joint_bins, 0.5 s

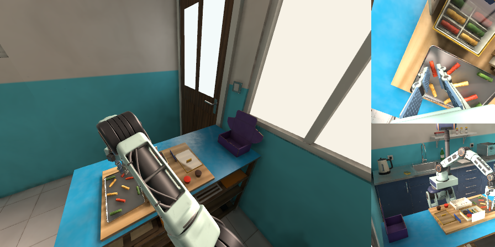R joints -21 52 -8 72 9 57 57, 617 173 56, -1 1 -100, -72 -69 0, 21. Torso joints 346. Base. Camera -2 90 687, 75 -42 -51, -49 -87 0

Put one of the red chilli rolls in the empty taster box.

128 130 128 129 128 125 128 39 128 128 128 128
